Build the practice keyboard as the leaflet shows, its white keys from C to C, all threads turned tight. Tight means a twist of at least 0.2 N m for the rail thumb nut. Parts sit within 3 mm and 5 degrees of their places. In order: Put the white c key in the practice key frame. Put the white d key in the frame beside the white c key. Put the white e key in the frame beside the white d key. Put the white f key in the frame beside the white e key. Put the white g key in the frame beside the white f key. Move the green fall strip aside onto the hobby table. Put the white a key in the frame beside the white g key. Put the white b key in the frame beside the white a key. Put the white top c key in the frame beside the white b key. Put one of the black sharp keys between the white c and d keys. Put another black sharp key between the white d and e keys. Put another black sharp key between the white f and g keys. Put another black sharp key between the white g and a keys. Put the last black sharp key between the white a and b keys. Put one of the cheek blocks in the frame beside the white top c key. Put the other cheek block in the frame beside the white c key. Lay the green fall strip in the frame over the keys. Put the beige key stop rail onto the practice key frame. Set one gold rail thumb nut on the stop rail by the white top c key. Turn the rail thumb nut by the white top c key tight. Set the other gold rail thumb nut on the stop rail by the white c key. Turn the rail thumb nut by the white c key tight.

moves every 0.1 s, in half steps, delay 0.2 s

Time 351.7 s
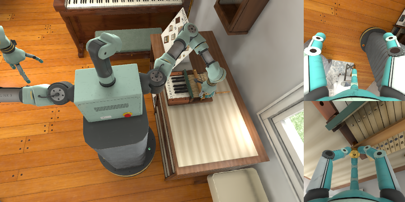C562 R601747398500600500587500550021t500483646i516509646m484509646e559665448 L337696401500600500564500577142t500582647i571459647m429459647e316667341

R503496498500654500500t500512494i485495493m514490492
R503496498500656500500t500504498i495498498m505496498e489548504
R503496498500648500500t500499500i501500500m500501500
R503496498502610499500t500498500i502501500m499501500
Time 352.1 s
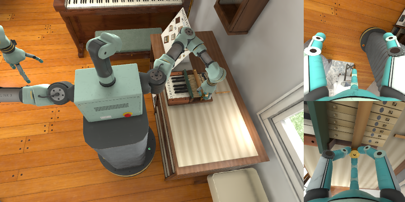C562 R601747398500600500595500470021t500482647i516509646m484509647e558672450 L337696401500600500564500577142t500582647i571459647m429459647e316667341

Rt500498500i503502500m498502500
R501498497t500497499i504503500m497502499
Rt500494499i504503500m495502499
Rm496502500
